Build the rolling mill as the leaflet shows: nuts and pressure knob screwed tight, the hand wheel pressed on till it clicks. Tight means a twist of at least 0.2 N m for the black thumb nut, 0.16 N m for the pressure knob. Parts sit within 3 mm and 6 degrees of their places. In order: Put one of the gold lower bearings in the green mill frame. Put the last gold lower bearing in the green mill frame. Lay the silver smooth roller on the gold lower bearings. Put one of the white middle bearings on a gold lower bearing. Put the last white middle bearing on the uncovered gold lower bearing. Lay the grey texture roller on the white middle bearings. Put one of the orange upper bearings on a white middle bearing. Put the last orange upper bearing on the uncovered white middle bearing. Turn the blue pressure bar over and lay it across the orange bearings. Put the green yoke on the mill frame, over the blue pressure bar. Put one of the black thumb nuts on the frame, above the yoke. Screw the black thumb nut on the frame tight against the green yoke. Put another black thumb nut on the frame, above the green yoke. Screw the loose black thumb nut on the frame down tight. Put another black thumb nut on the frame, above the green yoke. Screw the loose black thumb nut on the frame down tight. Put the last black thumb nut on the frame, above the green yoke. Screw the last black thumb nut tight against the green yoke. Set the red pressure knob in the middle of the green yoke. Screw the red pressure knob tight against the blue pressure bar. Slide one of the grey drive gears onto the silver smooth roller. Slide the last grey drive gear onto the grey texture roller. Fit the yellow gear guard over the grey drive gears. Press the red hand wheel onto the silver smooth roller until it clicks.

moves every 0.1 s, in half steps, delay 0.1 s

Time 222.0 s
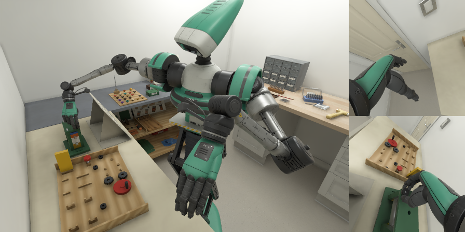C529 R364649493501600500532500405017t515531624i524563625m506563625r490540562l479539556e425573543 L514598339500600500555500584096t515512623i521394624m504394625r487393622l472396602e594599376

R502500501500534500500t505535484r500500497l500500498
R501498498500534500500t505536483i496482493m499484492l500500498
R501498498500536500500i496481493r500501498l500501498
R501498498499536502500t505537482i497480492
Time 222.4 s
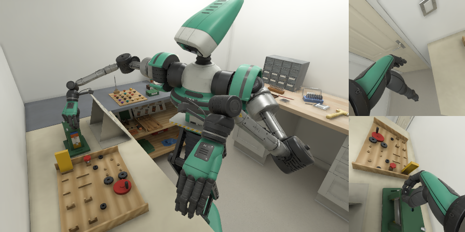C529 R364649493501600500507500400016t514531624i524562625m505563624r490540559l479540553e430572549 L514598339500600500555500584096t515512623i521394624m504394625r487393622l472396602e594599376

R500498500499536502500r499501499l500501499
R501498498500536500500t506538481m500483492r499501499l500501499
R501500498500536500500t506539481
R501500498502532501500t507539480i495480492r500501499
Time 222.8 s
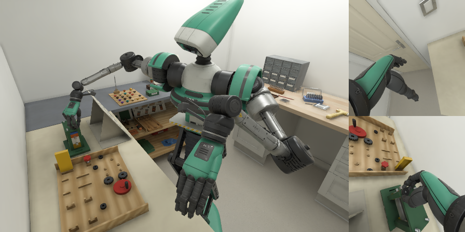C529 R364649493501600500480500402016t514532624i525561625m506563624r490541557l478541552e434571554 L514598340500600500555500584096t515512623i521394624m504394625r487393622l472396602e594599376

R501498498502520501500m499482491r500502499
hold
hold
hold
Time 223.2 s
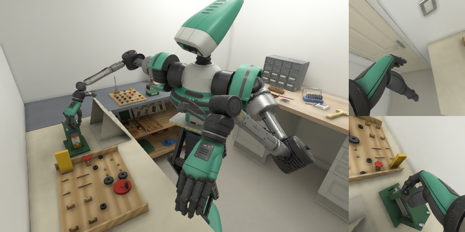C529 R364649493501600500465501406016t514532624i524562625m505563624r490543556l478542551e436569556 L514598339500600500555500584096t515512623i521394624m504394625r487393622l472396602e594599376

R500500500500528500500e513496511
R500500500502558501500
R500500500502568501500t505539480i496478491m500483492
R500500500499562502500
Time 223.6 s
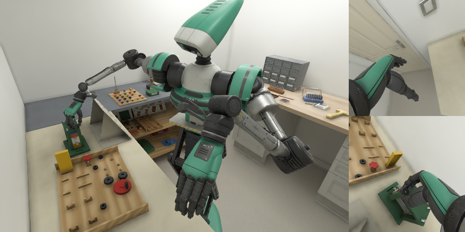C529 R364649493501600501448501415016t515532624i524562625m505562624r490543556l478542551e438567557 L514598340500600500555500584096t515512623i521394624m504394625r487393622l472396602e594599376

R500500500499556502500
R500500500500552500500e501484498
R500500500500556500500
R500500500500566500500
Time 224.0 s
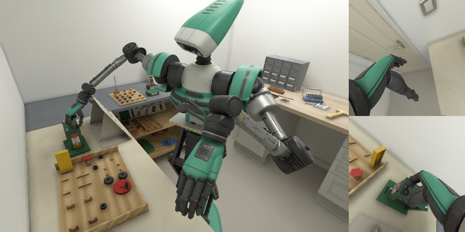C529 R365649493501600500418501443016t515532624i522563625m505562625r490543556l478542551e439559557 L514598339500600500555500584096t515512623i521394624m504394625r487393622l472396602e594599376

R500500500500568500500
R498500499500548500500
hold
hold
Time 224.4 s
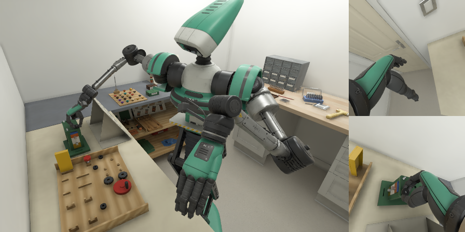C529 R365649493501600500402501481016t515532624i522563625m505562625r490543556l478542551e438562556 L514598339500600500555500584096t515512623i521394624m504394625r487393622l472396602e594599376

Rt503539480i498477490
R500500500500504500500
R500500500500536500500
R498498499500572500500
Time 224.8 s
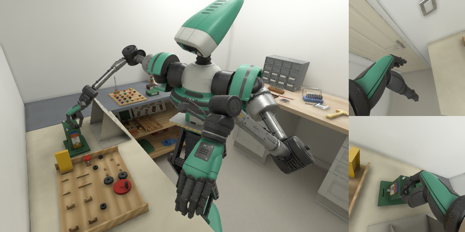C529 R365649493501600499401501486016t515532624i523563625m505562625r490543556l478542551e437562556 L514598339500600500555500584096t515512623i521394624m504394625r487393622l472396602e594599376

R498498499502592501500
R498498499502596501500
R498498499500598500500
R497498501501594498500
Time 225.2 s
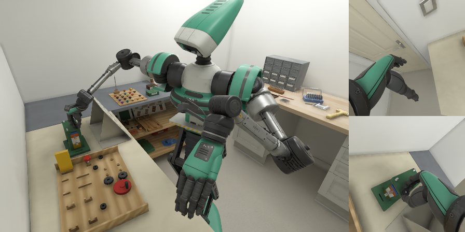C529 R364649493500600500413500549016t513532624i523562625m505563625r490543556l478542551e430567549 L514598339500600500555500584096t515512623i521394624m504394625r487393622l472396602e594599376

R500498500501562498500
hold
hold
hold
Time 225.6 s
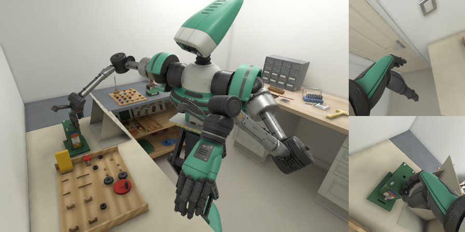C529 R364649493501600500436500577016t512532624i523562625m505563625r490543556l478542551e424570541 L514598339500600500555500584096t515512623i521394624m504394625r487393622l472396602e594599376

hold
R500498500500528500500
R500498500500556500500
R500498500500566500500
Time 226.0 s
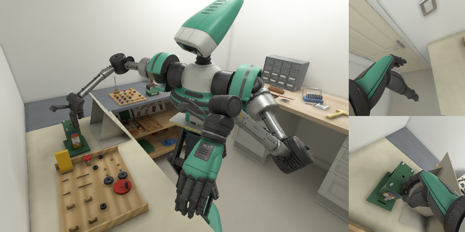C529 R364649493500600500446500584016t512532624i523562625m505563625r490543556l478542551e423571539 L514598339500600500555500584096t515512623i521394624m504394625r487393622l472396602e594599376

R500498500501562498500t507539480
R502498501501540498500
hold
hold
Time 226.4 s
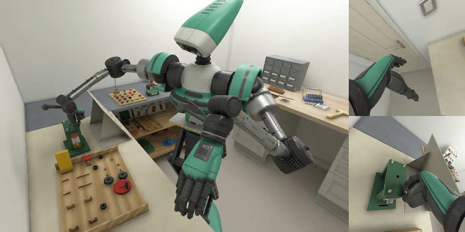C529 R363649493501600500479500598016t511532624i523562625m505564625r490543556l478542551e418574531 L514598339500600500555500584096t515512623i521394624m504394625r487393622l472396602e594599376

R502498501500502500500t507530487i498483493m500486494
R502498501500496500500t502511497i499494498m500495498
R502498501500458500500t499500500i500501500m500501500
R502498501500418500500t499499500i499501500m500501500
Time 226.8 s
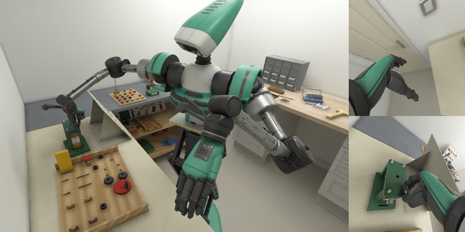C529 R363649493501600500476500597018t512531624i524563625m505564625r490543556l478542551e418574531 L514598339500600500555500584096t515512623i521394624m504394625r487393622l472396602e594599376

R504498502500398500500t499499500i499501500m500502500
R504498502498394499500t499499499i500502500m500502500e547474575
R502500501498394499500t500494499i500505500m500505500r500499501l500499501
R502500501497394501500t502493500i501506500r500500503l500500503
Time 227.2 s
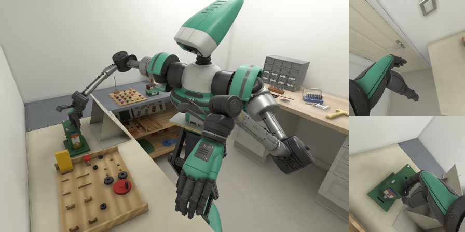C529 R364649493502600501418501557023t511528624i523566625m505567625r490543556l478542551e426569544 L514598339500600500555500584096t515512623i521394624m504394625r487393622l472396602e594599376

R502500501499394502500t503496501m501502500r500499504l500499503e554470556
R502500501500398500500r500497504l501498506
R502500501498406499500r500498505
R501500503498416499500r500500504l500500503
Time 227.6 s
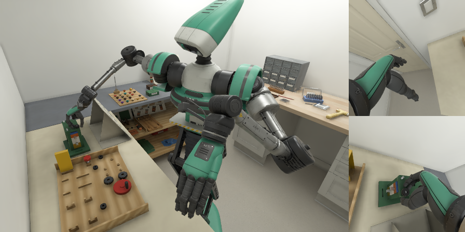C529 R365649493501600501401501486032t514523624i524571625m506570625r490540561l479539556e436563555 L514598339500600500555500584096t515512623i521394624m504394625r487393622l472396602e595598376

R500500500498424499500i500499500r500501503l500500502e502456492
R497500501498438499500r500500502
R496500500497450501500
R497500501497456501500r500499501
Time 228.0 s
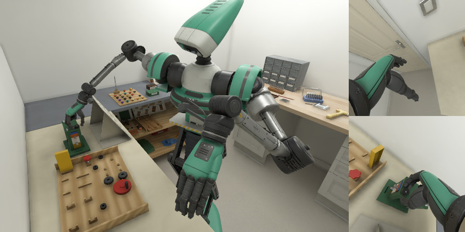C529 R365649493501600501420502440032t514523625i524571625m506570625r490541565l478539559e438556555 L514598339500600500555500584096t515512623i521394624m504394625r487393622l472396602e594599376

R497500501500456500500r500500501
R499500502501446498500t501500500i500499500
R499500502499434497500
R500500500498426499500
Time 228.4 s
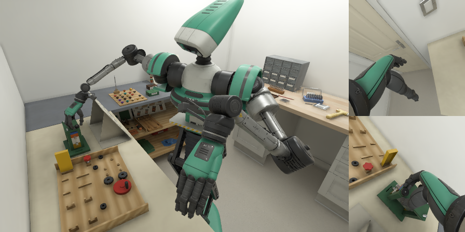C529 R364649493501600501446502416032t515523625i524570625m506570625r490540566l478539559e437562556 L514598340500600500555500584096t515512623i521394624m504394625r487393622l472396602e594599376

R501500498498414499500
R498500499500402500500
R498500499500396500500
R498500499500394500500
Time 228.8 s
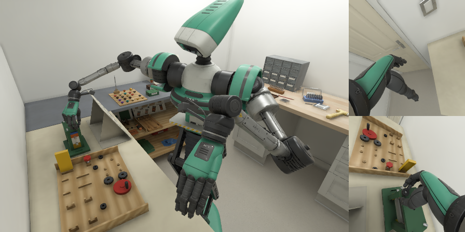C529 R364649493501600500507500400031t515523625i524569625m506569625r490540566l478539559e431570550 L514598340500600500555500584096t515512623i521394624m504394625r487393622l472396602e594599376

R498500499500394500500
R497500501501396498500
R499502502501396498500
R500502500503396499500
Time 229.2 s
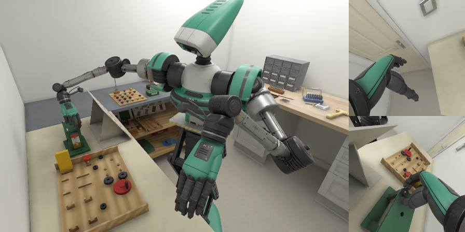C529 R363648493501600499574499433031t515523625i524569625m506569625r490540566l478539559e418574531 L514598339500600500555500584096t515512623i521394624m504394625r487393622l472396602e594599376

R502502501503396499500
R500502500503400499500
R500502500504432500500
R500502500504472502500
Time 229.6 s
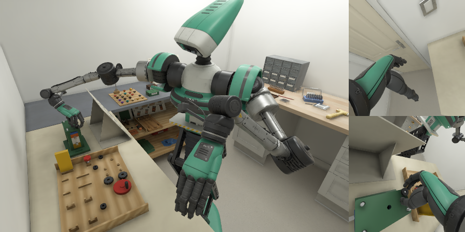C529 R363648493501600498600499498031t515523625i524569625m506569625r490540566l478539559e413578512 L514598339500600500555500584096t515512623i521394624m504394625r487393622l472396602e594599376

R501502503
hold
Rt500503500i500498500m500498500
Rt500506500i500495500m500495500
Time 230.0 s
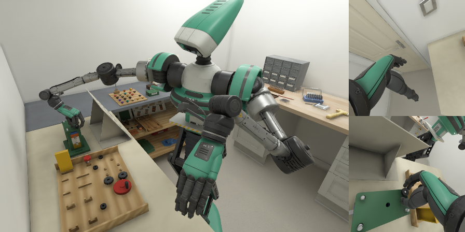C529 R363649493501600500600499503031t515523625i524569625m506569625r490540566l478539559e413577511 L514598340500600500555500584096t515512623i521394624m504394625r487393622l472396602e594599376

Rm500495500
Rt500505500i500495500m500495500
Rt500505500i500499500m500495500
Rt500505499i500497499m500497499
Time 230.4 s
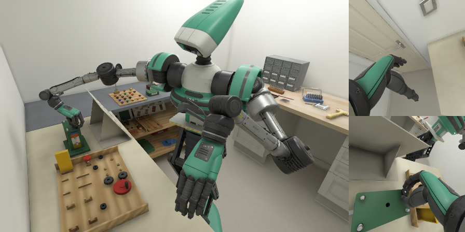C529 R363649493501600500600499503021t515529625i524565626m506564626r490540566l478539559e413577511 L514598339500600500555500584096t515512623i521394624m504394625r487393622l472396602e594599376

Rt502521492i498489496m500490495r500500498l500500499
Rt503530487i498484495m499486493r500500497l501500497
Rm499486493r500500497
Ri498484495m499485494r500500497l501501497
R502498501500504500500t504528489r500500497
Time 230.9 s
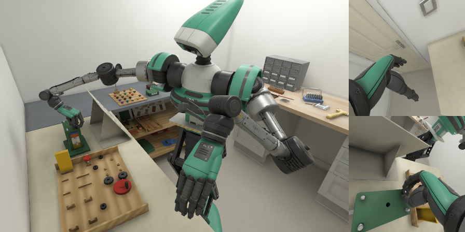C529 R363649493501600500600499503017t514532624i525564625m506563625r490540563l479539556e413578511 L514598339500600500555500584096t515512623i521394624m504394625r487393622l472396602e594599376

R502498501500534500500t504528488m500485493r500500497l500500498e499494511
R502500501500570500500t505530487r500500497l500500498
R501500503500592500500t505534484i496483493m499483492l500500498
R501498503500596500500t506537481i496481492m499482491r500501497l500501498
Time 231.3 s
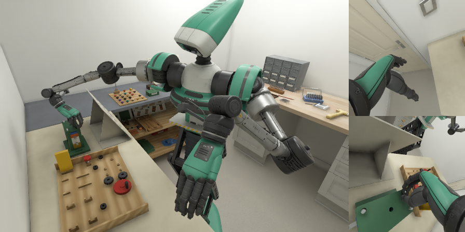C529 R363649493501600500596499471016t515531624i525563625m506563625r490540559l479540554e413577514 L514598339500600500555500584096t515512623i521394624m504394625r487393622l472396602e594598376

R501498503500598500500t506540479i496479491m499481490l500501498
R502498501499594502500i496480492
R503498499499562502500t508539480m499480490r499501499l500501499
R503498499497526501500
